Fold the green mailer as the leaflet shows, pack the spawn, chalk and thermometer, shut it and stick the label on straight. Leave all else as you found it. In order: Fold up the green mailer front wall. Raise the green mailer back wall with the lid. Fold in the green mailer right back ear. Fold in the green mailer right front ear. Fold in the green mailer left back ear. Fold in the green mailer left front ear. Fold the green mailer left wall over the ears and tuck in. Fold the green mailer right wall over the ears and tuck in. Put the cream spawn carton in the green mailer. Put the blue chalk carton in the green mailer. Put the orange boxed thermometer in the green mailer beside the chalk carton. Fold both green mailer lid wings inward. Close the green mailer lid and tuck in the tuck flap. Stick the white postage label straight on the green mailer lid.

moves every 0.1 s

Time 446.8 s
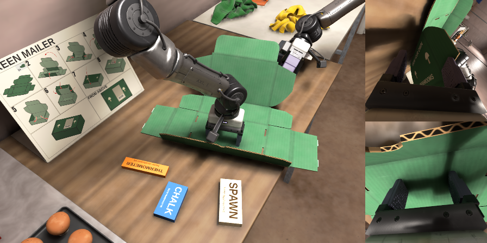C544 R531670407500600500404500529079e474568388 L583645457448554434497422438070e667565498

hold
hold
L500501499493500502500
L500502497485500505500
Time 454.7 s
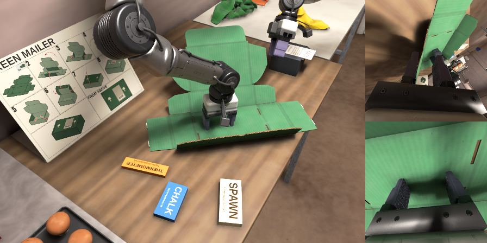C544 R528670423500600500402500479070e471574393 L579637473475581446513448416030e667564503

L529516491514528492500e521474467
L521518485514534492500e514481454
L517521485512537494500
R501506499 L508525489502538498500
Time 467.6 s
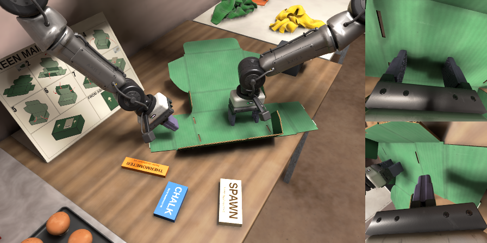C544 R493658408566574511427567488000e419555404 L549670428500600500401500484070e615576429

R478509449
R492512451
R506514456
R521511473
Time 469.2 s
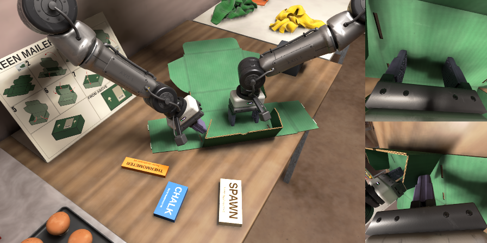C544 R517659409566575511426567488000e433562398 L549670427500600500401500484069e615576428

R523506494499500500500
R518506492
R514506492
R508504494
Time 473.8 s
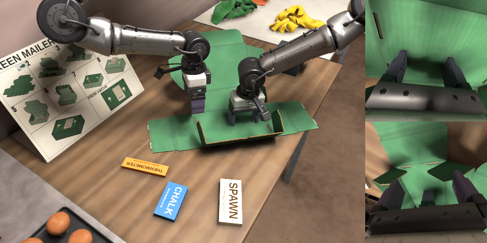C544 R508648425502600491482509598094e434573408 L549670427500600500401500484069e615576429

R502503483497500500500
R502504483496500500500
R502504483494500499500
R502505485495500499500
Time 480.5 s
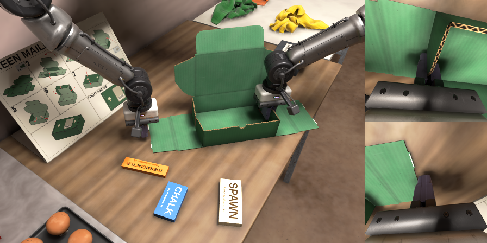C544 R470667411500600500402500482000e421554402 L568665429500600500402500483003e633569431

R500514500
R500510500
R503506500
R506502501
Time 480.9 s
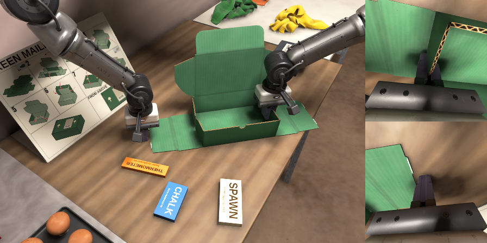C544 R470670411499600500402499482000e424557402 L568665429500600500402500483003e633569431

R509501502
R509501502
hold
hold
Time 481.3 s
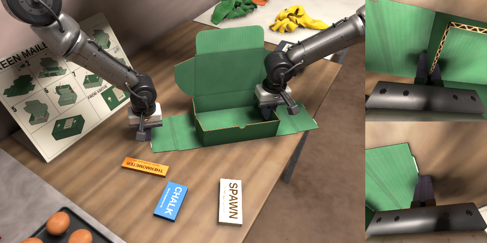C544 R472670411499600500402499482000e425558401 L568665429500600500402500482003e633569431

R503498501
R503496501
R504494501501500496500
R504493501502500491500
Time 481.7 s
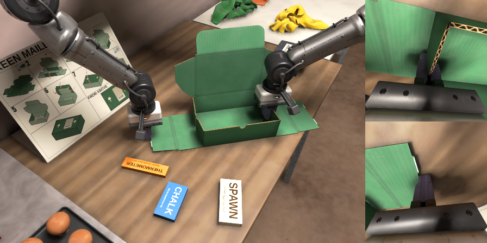C544 R472669411503600501402503482000e424557401 L568665429500600500402500483003e633569431

R504493500502500487500
R504493500503500485500
R505493501503500483500
R505494501503500482500
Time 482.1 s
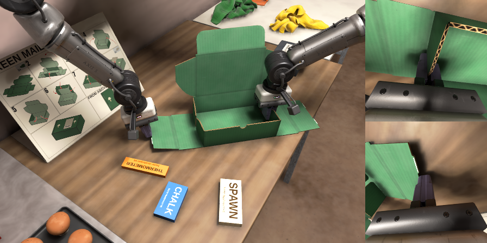C544 R473666411525597505405526483000e418553404 L568665429500600500402500482003e633569431

R506495502504500481500
R508496501504500481500
R510496502503500481500
R511497502503500481500
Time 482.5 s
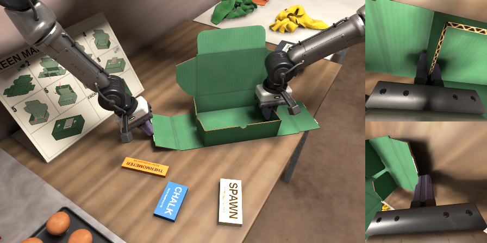C544 R475664412551586509416551485000e416551405 L568665429500600500402500482003e633569431

R513499502504500481500
R515500503504500481500
R514499504503500483500 L499504500
R513497504502500487500
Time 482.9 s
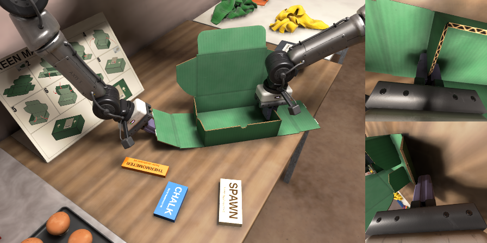C544 R481663412571569513432572488000e418555405 L568665429500600500402500482003e633569431

R516497504502500491500
R518496504501500495510
R517494504500500498508
R516493504500500500520
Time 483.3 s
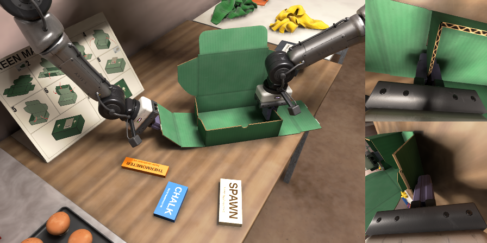C544 R487661414575564514437577489001e419556405 L568666428500600500402500482004e633569431

R512493503
R509491502500499500528
R511490502500499501500
R513490503500500502540
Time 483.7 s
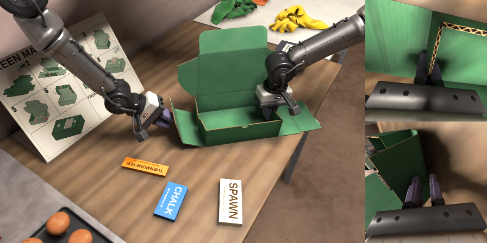C544 R492657415575565514436576488021e419555405 L568666428500600500402500482004e633569431

R516490503500500502500
R517491503499500502536
R519492504499500504500
R520494504500500505526
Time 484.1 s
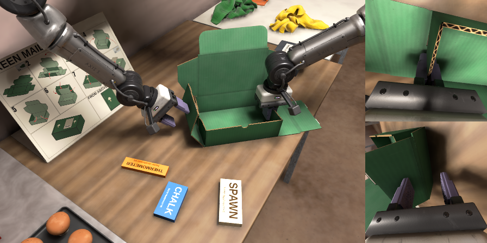C544 R499653416572568513433573488057e418555405 L568666428500600500402500482004e633569431

R523496505500500505500
R525497505499500505500
R525498505498500508500e507515505
R522500505498500511500e508516506
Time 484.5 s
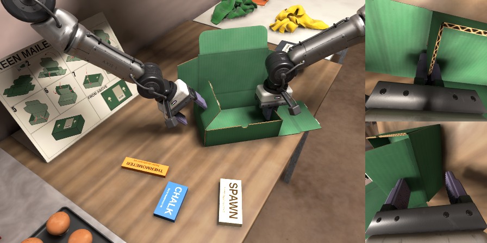C544 R509652418566574512427567487070e421559406 L569666428500600500402500482004e633569431

R518504504498500514500e512517503
R515507503497500516500e517517500
R511509502496499518500e520516497
R506511502496499519500
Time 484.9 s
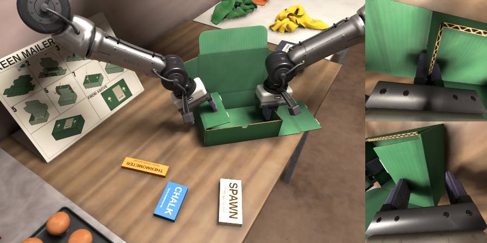C544 R516654419544589508412545484070e427566406 L568666428500600500402500482004e633569431

R502512501496500520500
R500512500497500520500
R497512499497500520500
R494512499496500519500
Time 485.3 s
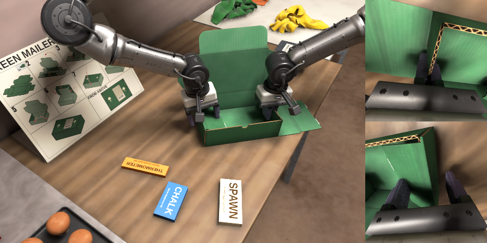C544 R516659419517599503403517482070e438572403 L569666428500600500402500482004e633569431

R488514499497500517500
R484515498497500514474
R487515498498500509500
R494513500
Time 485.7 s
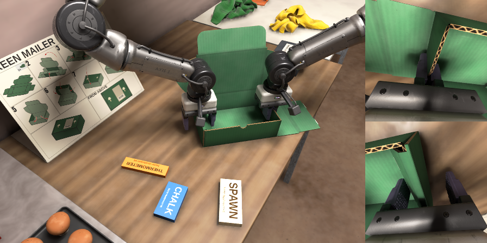C544 R512664418501600500402501482070e444575403 L568666428500600500402500483003e633569431

R497509500
hold
hold
R497501500500500500460
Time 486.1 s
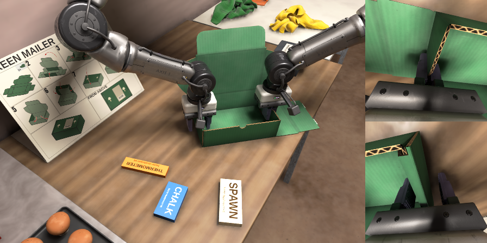C544 R512666418500600500402500482041e445576403 L568666428500600500402500483003e633569431

R497501500500500500460
R496501499500500501463
hold
hold
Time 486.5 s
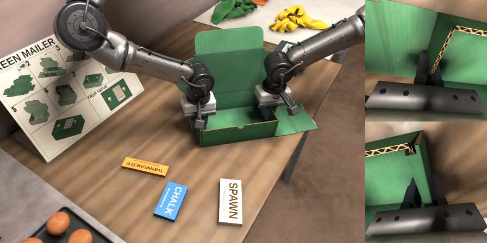C544 R512666418502600501402502482020e444575403 L567666428500600500401500483003e632569431

hold
hold
hold
hold
hold
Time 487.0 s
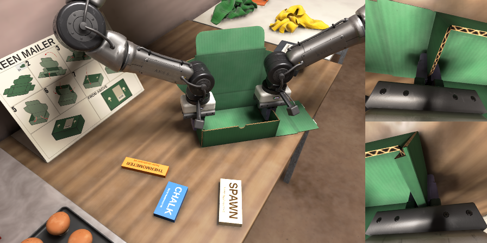C544 R511666418500600500402500482009e444575403 L568666428500600500402500483003e632569431

R501505501
R501509501
R501512501
R501515501
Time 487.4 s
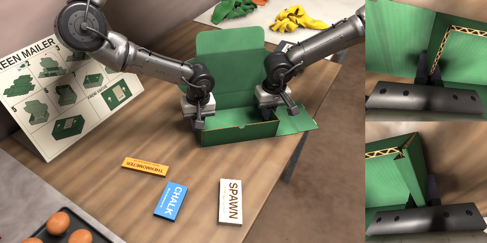C544 R511667418500600500402500482009e445576403 L567666428500600500402500483003e632569431

R501514501
hold
hold
R501508501 L502501502500499500521
R501506501 L503500502
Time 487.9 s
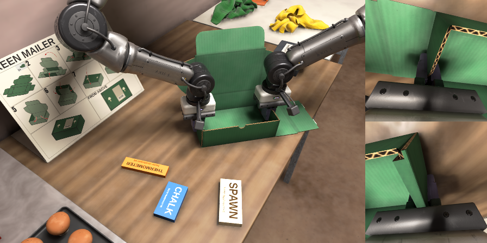C544 R511667418500600500402500482009e445576404 L567666428500600500402500482003e633570431

R501505501 L503499502
L502496502
L501483501
L501469500500500500477
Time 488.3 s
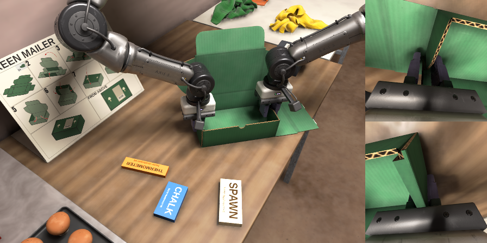C544 R511667418500600500402500482009e445576404 L568661429500600500402500482024e634568431

L504458500
L510457502
L529471506e530474503
L548490510e539477517
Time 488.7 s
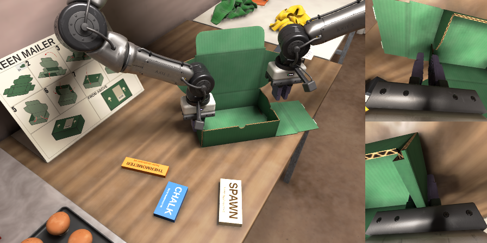C544 R511667418500600500402500482009e445576404 L577646430500600499402500482009e644558430

L557503512e544487535
L555510511e540491539
L550518510e530497537
L544524508e521502534
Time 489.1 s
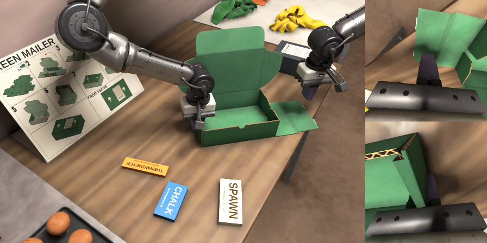C544 R511667418500600500402500482009e445576404 L600652434500600500402500482000e661553445

L536524508e512503524
L527520505e507501514
L515511503
hold
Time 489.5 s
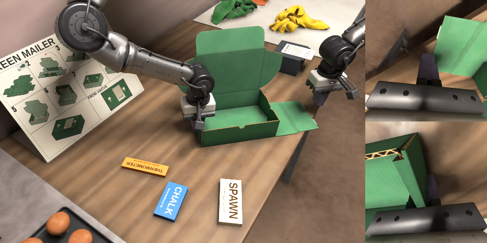C544 R511667418500600500402500482009e445576404 L609658436500600500402500482000e665554453

L501500501
hold
L500502500
L500512500
L499521499
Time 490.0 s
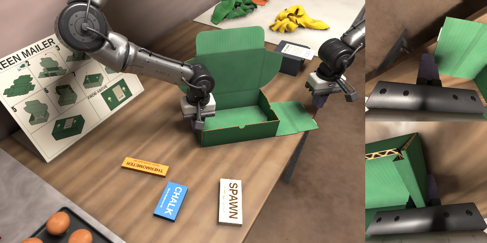C544 R511667418500600500402500482009e445576404 L609662436500600500402500482000e664556452

L499523499500501500500
L500520499
L501515501
L500510501
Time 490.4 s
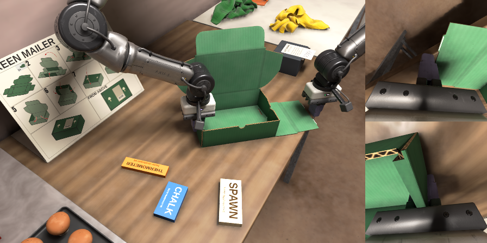C544 R511667418500600500402500482009e445576404 L609670436500600500402500483000e660561451

L498505500
L496501499
L493501499
L491501498
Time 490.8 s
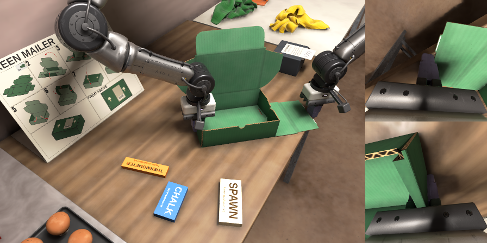C544 R511667418500600500402500482009e445576404 L607670436500600500402500483000e658562451

hold
L498501500
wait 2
L498499500
L497496500500500501500
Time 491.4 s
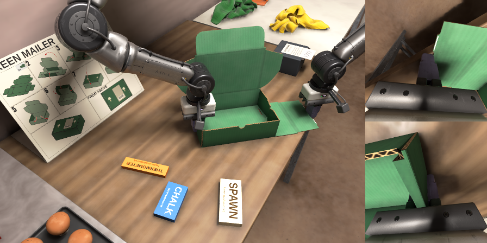C544 R511667418500600500402500482009e445576404 L606670436500600500402500483000e658562450

L497494500499500504500
L496493499498500508500
L496493499498500513500
L495493499497500516500
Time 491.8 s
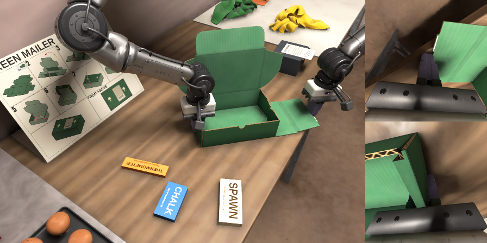C544 R511667418500600500402500482009e445576404 L606667435487599498402487483000e661560453

L495493500497500517500
L493493500497500519500
L491494499496500520500
L490495499496500519500
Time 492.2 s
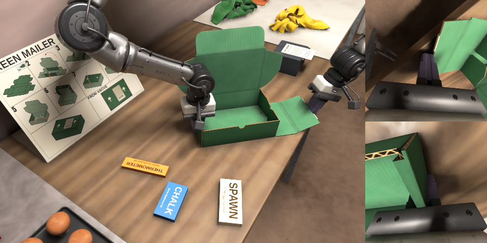C544 R511667418499600500402499482009e445576404 L605665435462592493409461483000e666555455

L488496499496501519500
L486498498496501520500
L484499497496500520500
L487499498497500518500
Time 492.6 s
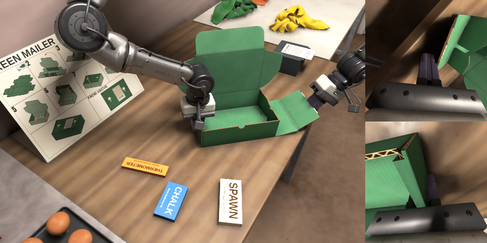C544 R511667418500600500402500482009e445576404 L600664434438577488424437487000e663554448

L488498499498500516500e490507492
L484497498498500514500e493511500
L482497498498500510500e496510504
L483496498499501505510e499507506
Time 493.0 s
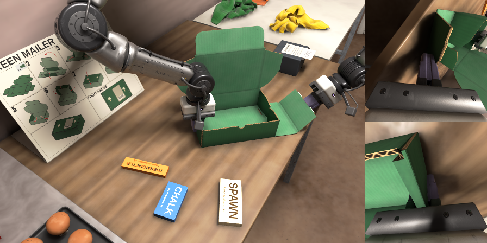C544 R511667418499600500402499482009e445576404 L596662433425565487436424489000e660556447

L481495498500501502508e500505506
L484494498500500500520e502503506
L490491499
L489491499500500500525
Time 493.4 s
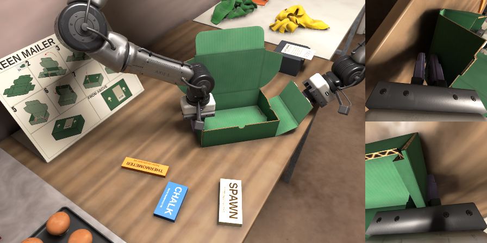C544 R511667418499600500402499482009e445576404 L590660433425564487437423489010e661557449

L488490498500500499500
L487490498500500498532
L485490498500500498500
L483491497501500497527
